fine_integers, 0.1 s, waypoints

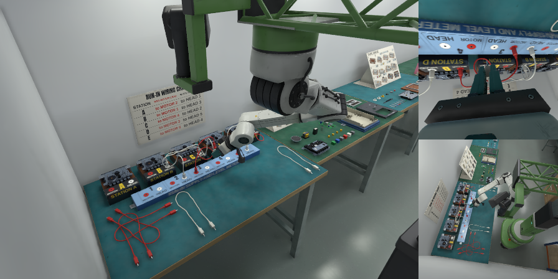R 745 -67 119, 65 24 -72, -35 94 0, 12. Base. Camera -74 448 812, 73 -43 -53, -54 -84 -5
74465,-6740,11901,-4212,23465,1705,1200,0,0,0

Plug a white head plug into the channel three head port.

74537,-6368,8023,-4118,22860,1760,0,0,46,2
